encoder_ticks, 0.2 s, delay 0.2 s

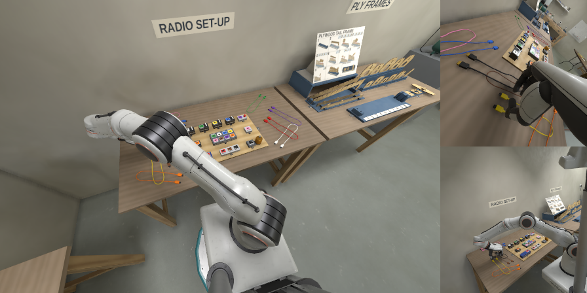R joints -47 50 67 -62 106 105, 566 374 32, 3 1 -100, 12 -99 -1, 8, tips 24 45 155, 25 88 157, 9 62 106, -15 57 93, -31 55 85. Torso joints 508. Base. Camera 13 141 714, 57 -15 -81, -25 -97 0
1510,2615,2813,1347,3257,3238,8,24,45,155,25,88,157,9,62,106,-15,57,93,-31,55,85,508,0,0,2048

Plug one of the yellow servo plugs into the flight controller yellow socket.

1518,2647,2801,1365,3210,3255,8,24,45,155,25,88,157,9,62,105,-15,57,93,-30,56,85,508,0,0,2048
